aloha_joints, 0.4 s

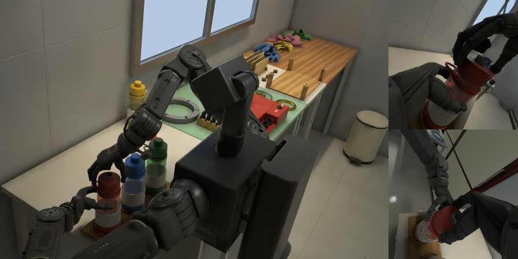R joints 122 10 -100 123 77 -56 77, 344 120 990, 0 -1 -100, 69 72 -1, 67, tips 12 -1 104, 20 79 105, 5 79 105, -8 34 56, -18 33 50. L joints 61 79 -85 125 160 -34 -18, 349 124 923, -50 -81 -31, -85 52 0, 61, tips 12 -3 105, 20 -77 106, 5 -76 106, -9 -36 47, -18 -35 43. Torso joints 635. Base. Camera -254 817 1736, 39 -77 -51, -85 -52 13
[1.064, 1.378, -1.480, 2.174, 2.787, -0.594, -0.321, 0.76, 0.012, -0.003, 0.105, 0.020, -0.077, 0.106, 0.005, -0.076, 0.106, -0.009, -0.036, 0.047, -0.018, -0.035, 0.043, 2.125, 0.178, -1.748, 2.144, 1.348, -0.986, 1.340, 0.84, 0.012, -0.001, 0.104, 0.020, 0.079, 0.105, 0.005, 0.079, 0.105, -0.008, 0.034, 0.056, -0.018, 0.033, 0.050, 0.635, 0.000, 0.000, 0.000]

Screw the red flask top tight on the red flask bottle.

[1.063, 1.378, -1.480, 2.174, 2.788, -0.595, -0.323, 0.57, 0.013, -0.034, 0.101, 0.019, -0.061, 0.106, 0.005, -0.062, 0.104, -0.009, -0.035, 0.047, -0.018, -0.035, 0.042, 1.818, 0.281, -1.579, 1.919, 1.906, -0.912, -0.164, 0.84, 0.012, -0.001, 0.104, 0.020, 0.080, 0.105, 0.005, 0.079, 0.105, -0.009, 0.034, 0.056, -0.018, 0.032, 0.050, 0.635, 0.000, 0.000, 0.000]
